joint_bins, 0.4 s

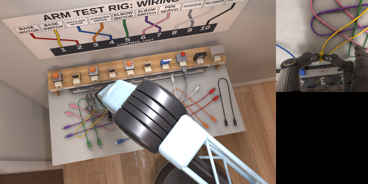R joints -38 68 -6 91 11 10 -54, 692 399 24, 20 7 -98, 18 98 11, 4, tips 0 -18 157, 30 108 170, 0 10 159, -30 104 172. Torso joints 765. Base. Camera 362 338 1157, 28 -8 -96, -27 -96 0

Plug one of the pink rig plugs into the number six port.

128 127 128 129 128 128 128 0 128 122 131 128 125 130 128 136 134 128 126 129 128 128 128 128
